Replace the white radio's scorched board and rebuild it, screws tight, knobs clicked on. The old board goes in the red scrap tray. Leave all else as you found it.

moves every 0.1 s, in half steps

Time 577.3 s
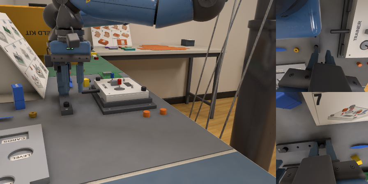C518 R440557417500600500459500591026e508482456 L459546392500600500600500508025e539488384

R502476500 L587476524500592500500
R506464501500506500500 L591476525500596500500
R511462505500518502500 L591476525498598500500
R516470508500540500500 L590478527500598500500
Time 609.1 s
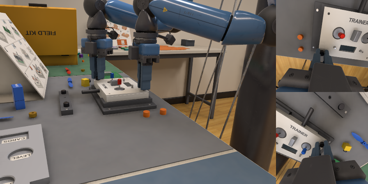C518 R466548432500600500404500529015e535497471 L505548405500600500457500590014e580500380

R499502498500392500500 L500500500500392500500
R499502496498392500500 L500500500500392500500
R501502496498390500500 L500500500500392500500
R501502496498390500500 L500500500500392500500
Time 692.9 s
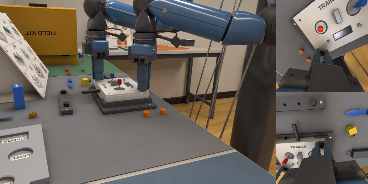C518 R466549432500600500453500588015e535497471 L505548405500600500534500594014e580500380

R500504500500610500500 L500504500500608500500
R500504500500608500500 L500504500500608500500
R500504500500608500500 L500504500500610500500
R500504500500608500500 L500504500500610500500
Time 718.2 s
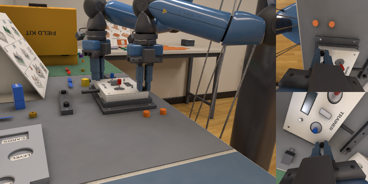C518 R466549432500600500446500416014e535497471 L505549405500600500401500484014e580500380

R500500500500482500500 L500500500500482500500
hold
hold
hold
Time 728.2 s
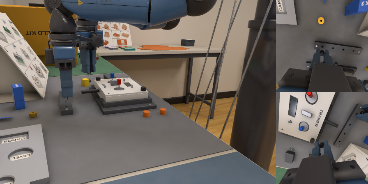C518 R462541428499600500447500415015e528494467 L453549390500600500464500593014e532484383

R599492548500412500500 L525482506500426500500
R600492546500412498500 L529490507500410500500
R596492545500414498500 L535494507500406500500
R583500539500422498500 L537494507500404500500
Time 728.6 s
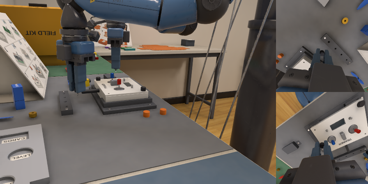C518 R483539438500600499510500400015e547500478 L460547391500600500413500549014e539489384

R564510531500436498500 L539496508500402500500
R541524518500462500500 L539498510500402500500
R518532509 L539498510500404500500
R505522503 L537496507500404500500
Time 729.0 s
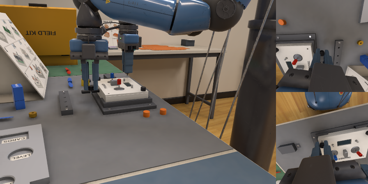C518 R491544441500600500533500406015e557501484 L469546393500600500403499476014e547493384

R500506500 L537496507500402500500
L539496508500402500500
L539498508500406500500
L533498508502420500500
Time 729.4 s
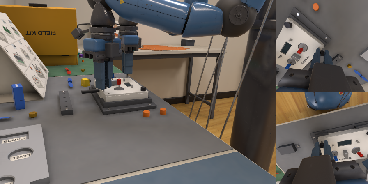C518 R491545441500600500533500405015e557501484 L477545395499600499443499418014e555496383

L523498506502440500500
L512498503500466498500
hold
hold
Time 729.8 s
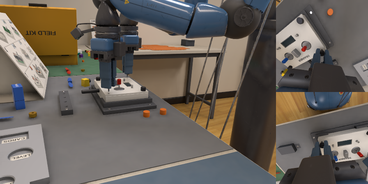C518 R491545441500600500533500405015e557501484 L480545396500600500462500408014e558497383

L500500500
hold
R500504500 L500504500
R500510500 L500508500
R500510500 L500508500
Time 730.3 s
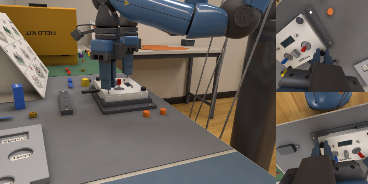C518 R491546441500600500533500405015e557501484 L480546396500600500461500408014e558497383

R500510500 L500508500
R500512500 L500508500
R502512500 L500508500
R502510500 L500508500
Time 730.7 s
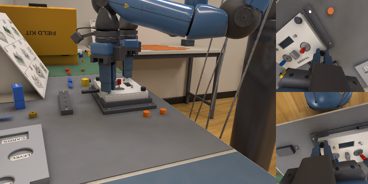C518 R491548441500600500533500405015e558500484 L480548396500600500461500408014e558497383

L500510500
L500508500
hold
R500504500500500498500
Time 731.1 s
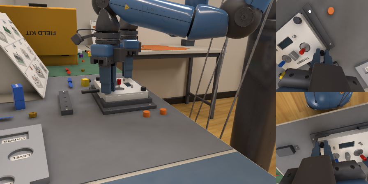C518 R491548441499600500533500405015e558500484 L480548396500600500461500408014e558497383

hold
hold
R500504500500546500500 L500506500500546500500
R500504500500592500500 L500506500500592500500
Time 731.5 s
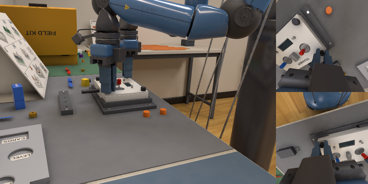C518 R491548441499600500519500402015e558500484 L480548396500600500449500414014e558497383

R500504500500606498500 L500506500500606500500
R500504500500608498500 L500506500500608500500
R500504500500610500500 L500506498500610500500
R500504500500608500500 L500506498500608500500
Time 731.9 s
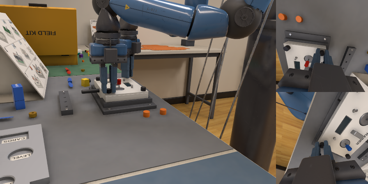C518 R491548441499600500441500419015e558500484 L480548396500600500402500479014e558497383

R500504500500608498500 L499506498500608500500
R500504500500610498500 L499506498500610500500
R500504500500610500500 L499506498500608500500
R500504500500608500500 L498506500500608500500
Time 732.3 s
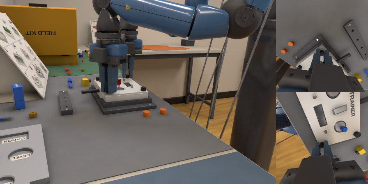C518 R491548441499600500401499489015e558500484 L480548396500600500418500557014e558497383

R500504500500608498500 L498506500500610500500
R500504500500610498500 L498506500500610500500
R500504500500610500500 L498506500500608500500
R500504500500608500500 L496506499500608500500
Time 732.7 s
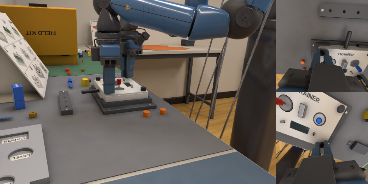C518 R491548441500600500425499566015e557500484 L480548396500600500487500599014e559497383

R500504500500608500500 L496506499500610500500
R500504500500610500500 L496506499500610500500
R500504500500608500500 L498506501500608500500
R500504500498608500500 L498506501500608500500
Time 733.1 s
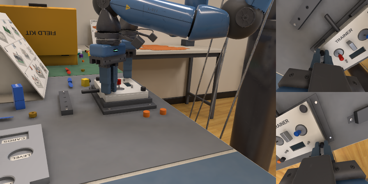C518 R491548441500600500497500600015e557500484 L480548395500600500564500577014e559497383

R500504500498610500500 L498506501500610500500
R500504500500610500500 L498506501500610500500
R500504500500608500500 L498506501500608500500
R500504500500608500500 L498506501500608500500
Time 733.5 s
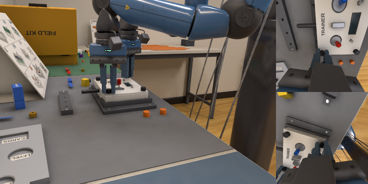C518 R491548441500600500564500576015e557500484 L480548395500600500599500514014e558497383

R500504500500608500500 L500506502500610500500
R500504500500610500500 L500506502500610500500
R500504500500610500500 L500506502500608500500
R500504500500608500510 L500506502500608500510
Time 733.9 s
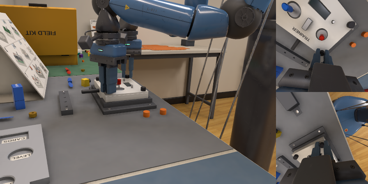C518 R491548441500600500600500494015e557500484 L480548395500600500571500429014e558497383

R500504500500608500508 L500506502500610500508
R500504500500594500500 L500506502500596500500
R500504500500518500500 L500506500500518500500
R500502500500436500500 L500504500500434500500
